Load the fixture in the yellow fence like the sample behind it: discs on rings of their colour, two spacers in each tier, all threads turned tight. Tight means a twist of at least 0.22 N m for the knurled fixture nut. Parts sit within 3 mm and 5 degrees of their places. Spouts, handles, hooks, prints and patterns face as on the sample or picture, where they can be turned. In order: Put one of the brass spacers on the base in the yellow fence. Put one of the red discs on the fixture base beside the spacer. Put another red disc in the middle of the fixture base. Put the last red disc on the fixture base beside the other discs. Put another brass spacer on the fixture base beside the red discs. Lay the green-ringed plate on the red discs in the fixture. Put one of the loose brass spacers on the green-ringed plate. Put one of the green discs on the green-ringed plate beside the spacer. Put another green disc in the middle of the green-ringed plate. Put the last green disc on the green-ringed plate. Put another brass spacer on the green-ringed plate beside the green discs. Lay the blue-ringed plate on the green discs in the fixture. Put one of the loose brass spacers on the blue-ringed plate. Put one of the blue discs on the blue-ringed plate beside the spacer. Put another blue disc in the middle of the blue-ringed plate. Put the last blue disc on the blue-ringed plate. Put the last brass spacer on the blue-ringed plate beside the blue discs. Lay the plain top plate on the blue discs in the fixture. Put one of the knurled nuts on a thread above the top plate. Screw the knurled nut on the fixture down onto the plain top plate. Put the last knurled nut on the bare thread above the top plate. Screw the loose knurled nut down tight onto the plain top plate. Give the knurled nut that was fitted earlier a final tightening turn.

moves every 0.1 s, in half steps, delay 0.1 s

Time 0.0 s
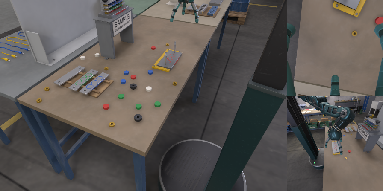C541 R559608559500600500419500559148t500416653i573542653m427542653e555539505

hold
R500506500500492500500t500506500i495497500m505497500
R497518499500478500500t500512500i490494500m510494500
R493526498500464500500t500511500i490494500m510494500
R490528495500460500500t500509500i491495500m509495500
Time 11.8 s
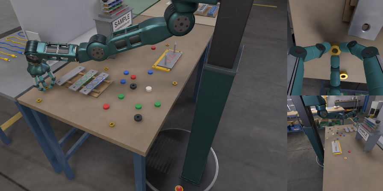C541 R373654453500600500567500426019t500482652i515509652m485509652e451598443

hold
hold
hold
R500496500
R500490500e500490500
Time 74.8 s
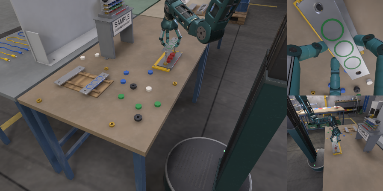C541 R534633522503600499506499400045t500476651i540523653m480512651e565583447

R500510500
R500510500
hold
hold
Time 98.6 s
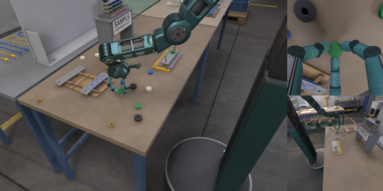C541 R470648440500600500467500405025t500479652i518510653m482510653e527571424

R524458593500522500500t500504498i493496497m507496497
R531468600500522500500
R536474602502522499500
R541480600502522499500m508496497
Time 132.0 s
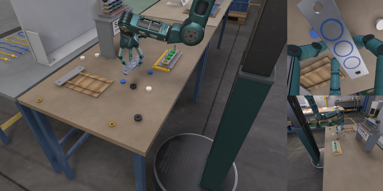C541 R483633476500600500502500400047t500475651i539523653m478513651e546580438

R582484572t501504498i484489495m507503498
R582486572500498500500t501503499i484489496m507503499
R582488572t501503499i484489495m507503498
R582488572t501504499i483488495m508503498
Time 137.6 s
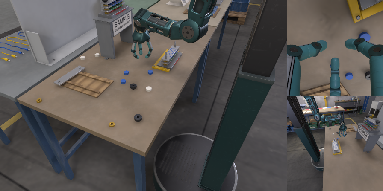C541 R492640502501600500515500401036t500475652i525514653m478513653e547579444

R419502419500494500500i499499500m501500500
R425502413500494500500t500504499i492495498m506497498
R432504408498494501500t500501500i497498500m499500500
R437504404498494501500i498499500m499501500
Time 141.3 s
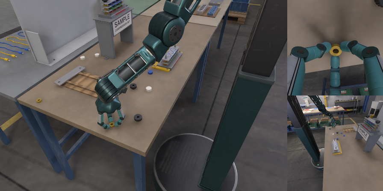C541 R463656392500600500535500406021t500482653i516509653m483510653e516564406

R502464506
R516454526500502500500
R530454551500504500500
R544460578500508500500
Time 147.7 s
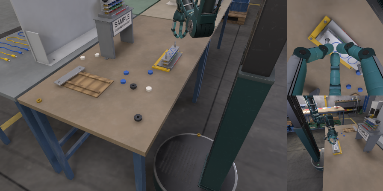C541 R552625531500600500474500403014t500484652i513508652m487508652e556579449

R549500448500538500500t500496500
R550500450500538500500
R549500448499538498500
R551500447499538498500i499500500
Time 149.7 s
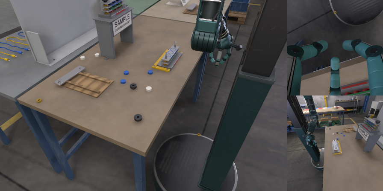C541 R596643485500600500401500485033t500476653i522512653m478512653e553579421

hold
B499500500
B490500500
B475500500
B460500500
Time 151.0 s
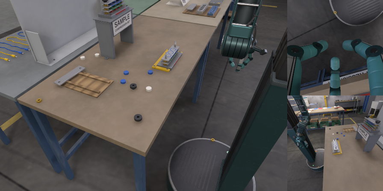C541 R618642474500600500401500485033t500476653i522512653m478512653e575579410

hold
hold
hold
hold
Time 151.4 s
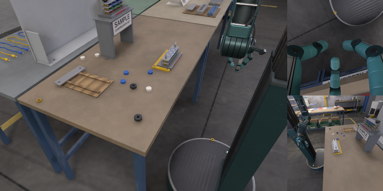C541 R619642473500600500401500485033t500476653i522512653m478512653e575579410

hold
hold
hold
R502504499
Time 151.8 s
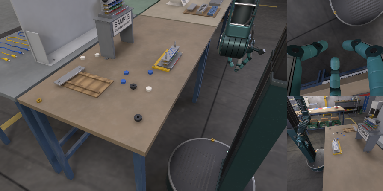C541 R618642474500600500401500485033t500476653i522512653m478512653e575579410

R500510500e500510500
R498516501e500518500
R498522501e500526500
R500528500e500530500
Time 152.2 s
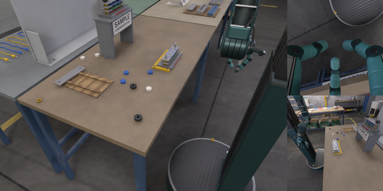C541 R618644474500600500401500485033t500476653i522512653m478512653e575581410

R502536499e500538500
R502542499e500542500
R500548500e500544500
R498554501e500544500
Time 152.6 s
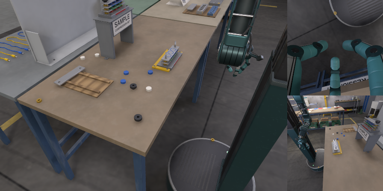C541 R618652474500600500401500485033t500476653i522512653m478512653e575588410

R500554500e500544500
R500546500e500544500
R500544500e500544500
R500544500e500544500
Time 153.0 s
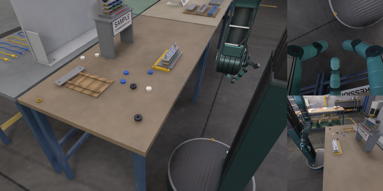C541 R618662474500600500401500485033t500476653i522512653m478512653e575597410

R500544500e500544500
R500540500e500544500
R500542500e500544500
R500544500e500544500
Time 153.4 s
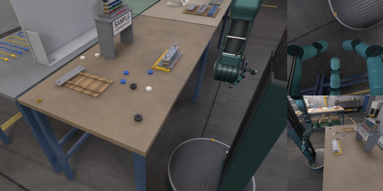C541 R618671474500600500401500485033t500476653i522512653m478512653e575607410

R500544500e500544500
R500544500e500544500
R500542500e500544500
R500542500e500544500
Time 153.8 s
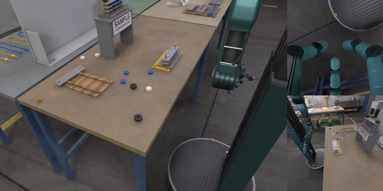C541 R618680474500600500401500485033t500476653i522512653m478512653e575616410

R500544500e500544500
R500544500e500544500
R500542500e500544500
R500542500e500544500
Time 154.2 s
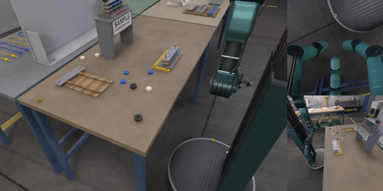C541 R618690474500600500401500485033t500476653i522512653m478512653e575625410

R500546500e500544500
R500544500e500544500
R500542500e500544500
R500544500e500544500
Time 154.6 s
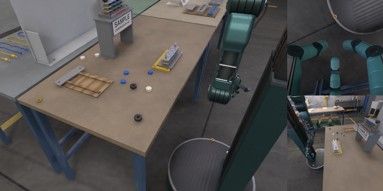C541 R618699474500600500401500485033t500476653i522512653m478512653e575634410

R500544500e500544500
R500546500e500544500
R500542500e500544500
R500544500e500544500
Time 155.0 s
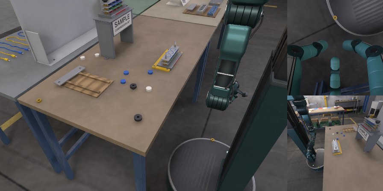C541 R618708474500600500401500485033t500476653i522512653m478512653e575643410

R500544500e500544500
R500544500e500544500
R500542500e500544500
R500542500e500544500
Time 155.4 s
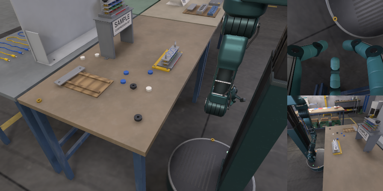C541 R618717474500600500401500485033t500476653i522512653m478512653e575652410

R500544500e500544500
R500544500e500544500
R500542500e500544500
R500542500e500544500
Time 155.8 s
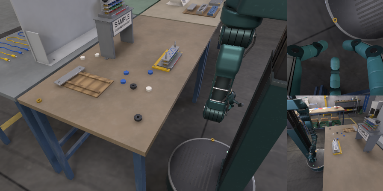C541 R618726474500600500401500485033t500476653i522512653m478512653e575661410

R500544500e500544500
R500546500e500544500
R500542500e500544500
R500536500e499544498
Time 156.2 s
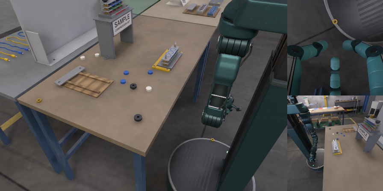C541 R618735474500600500401500485033t500476653i522512653m478512653e575670410

R500530500e499542498
R500524500e499532498
R500516500e500518500
Re500506500
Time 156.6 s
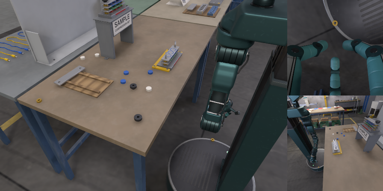C541 R618741474500600500401500485033t500476653i522512653m478512653e575678410

hold
R500502500
hold
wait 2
R500520500
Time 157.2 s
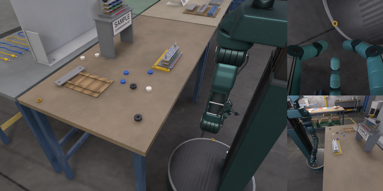C541 R618742474500600500401500485033t500476653i522512653m478512653e575679410

R500544500500498500500
R500574500500496500500
R502594499500494500500
R502608499500494500500
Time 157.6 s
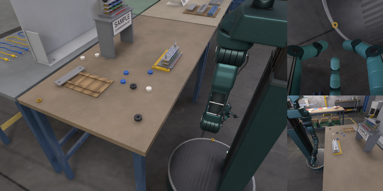C541 R618750474500600500401500484033t500476653i522512653m478512653e576679411

R502610499500494500500
R500608500500494500500
R502602499502494499500
R499580498502494499500
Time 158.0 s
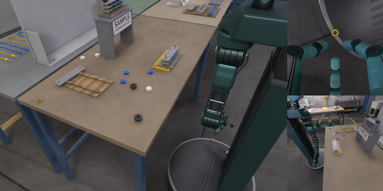C541 R619773474500600500402500479033t500476653i522512653m478512653e579680419

R499556496
R499528498
hold
R500500500
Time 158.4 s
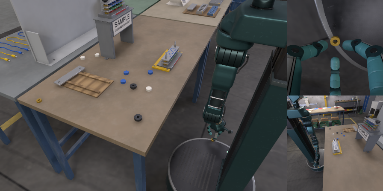C541 R619785474500600500403500477033t500476653i522512653m478512653e583680427

hold
R500502500
R502512499500494500500
R502522499500490500500
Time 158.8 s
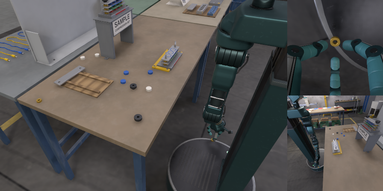C541 R619786474500600500403500477033t500476653i522512653m478512653e583680428

R499530498498488501500
R500532500497486499500t500504500i497498500m503498500
R500526500500488500500t500506500i495497500m505497500
R499518498500492500500t500506500i495497500
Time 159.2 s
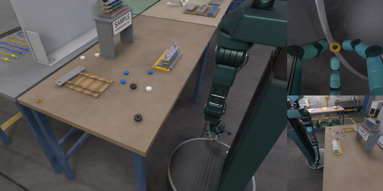C541 R619792474500600499405500468030t500478653i520512653m480512653e586680434

R499510498500496500500t500506500i495497500m505497500
R500504500t500506500i495497500m505497500
Rt500506500i495497500m505497500
Rt500501499i494497499m500500499
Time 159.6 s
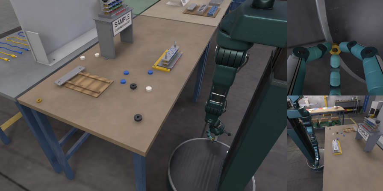C541 R619794474500600500406500465017t500484654i514508653m484509653e588679438

Rt500503498i497498498m503498498
R499496498t500507497i494496496m508495496
R500492500t500508497
R500488500t500505498
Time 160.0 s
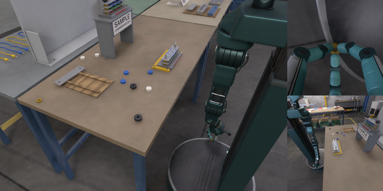C541 R619793473500600500406500465009t500488652i511506651m488507652e587679437

R500486500t500502499i497499499m504498498
R499490498t500502499
Ri498499500m501499500
Rt500499501i502501502m498501502
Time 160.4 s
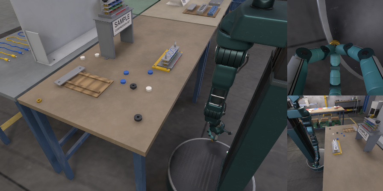C541 R619791473500600500406500465002t500491651i508505650m492505650e585680433

Rt500501502i499500502m500500502
Ri499499502m501499502
Rt500503501i497498501
Rt500496500i503502500m498501500
Rt500490500i509505500m492504500
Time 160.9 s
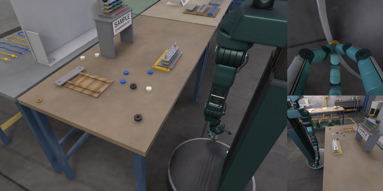C541 R619791473500600500406500465002t500492653i508504653m492505653e585680433

Rt500487500i513507499m487507500
Rt500488499i514508500m485509500
Rt500487499i516509500m484509500
Rt500484500i517510500m483510500
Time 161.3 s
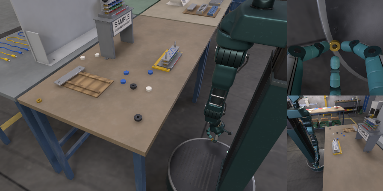C541 R619791473500600500406500465030t500478652i521512652m479512652e585680433

Rt500480501i518510500m483510500
Rt500481501i517510500m483510500
Rt500479500i517510500m483510500
Rt500479500i517510500m483510500
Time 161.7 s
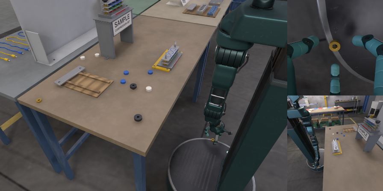C541 R619791473500600500406500465076t500455653i541524653m459524653e585680433

Rt500479500i517510500m484509500
Rt500483500i516509500m484509500
Rt500482499i516509499m484509499
Rt500484499i514508499m486508499
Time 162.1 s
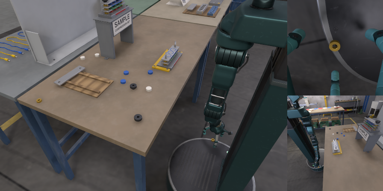C541 R619791473500600500406500465124t500430653i561535653m439535653e585680433

Ri509505500m491505500
Ri505503500m495503500
Rt500498500
hold
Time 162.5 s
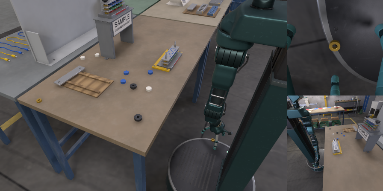C541 R619791473500600500406500465148t500416652i573542652m427542652e585680433

hold
R501508502496500501500
R503516501494500502500t500504500i497498500m503498500
R503518503t500510500i492496500m508496500
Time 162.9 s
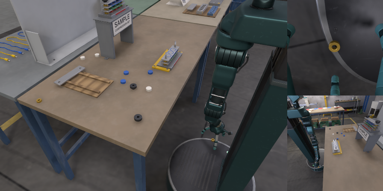C541 R619792474500600498406499465148t500416652i573542652m427542652e586680434

R502514499498500501500t500513500i490494500m510494500
Rt500510500i490494500m510494500
R500502500t500507500i491495500m510494500
Rt500505500i491495500m510494500
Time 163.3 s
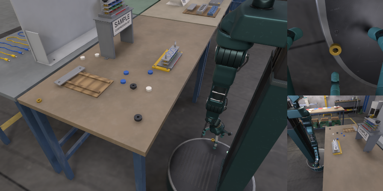C541 R619794474499600497406498465125t500429653i562536653m438536653e589678441

Rt500504500i490494500m510494500
Rt500506500i490494500m510494500
Rt500507500i490494500m510494500
Rt500508500i490494500m510494500
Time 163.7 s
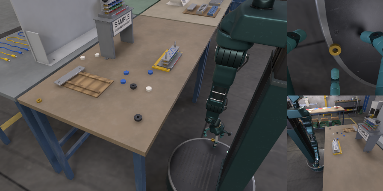C541 R619794474499600497406498465103t500436653i550529653m451529653e590678441

Rt500508500i490494500m510494500
Rt500509500i490494500m510494500
Rt500509500i490494500m510494500
Rt500508500i489494500m511494500
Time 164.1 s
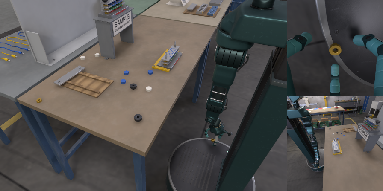C541 R619794474499600497406498465078t500446653i538522653m462522653e590678441

Rt500511500i489494500m511494500
Rt500512500i489494500m511494500
Rt500512500i495497500m505497500
Rt500512500i495497500m505497500
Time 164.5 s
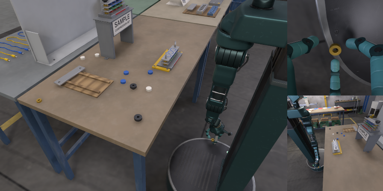C541 R619794474499600497406498465050t500460653i526515653m475515653e590678441

Rt500513500
Rt500502499i495497498m505497498
Rt500501500i498499500m501499500
Rt500505500i496498500m503498500
